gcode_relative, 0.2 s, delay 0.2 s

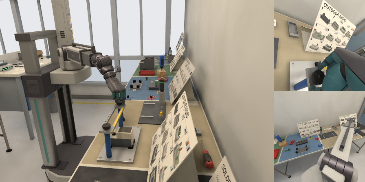R 531 -502 168, -2 0 -100, 74 -67 -2, 23, tips 15 18 122, 15 77 123, 6 36 87, -9 31 79, -18 32 70. Base. Camera 771 -1476 587, -14 93 -34, 99 14 -3

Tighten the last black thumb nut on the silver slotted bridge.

G91 G1 X0.2 Y-0.4 Z0.9 A0.0 B-0.4 C23.6 S16.8
M100 (thumb) -0.2 5.5 0.0
M100 (index) 0.1 -6.7 0.0
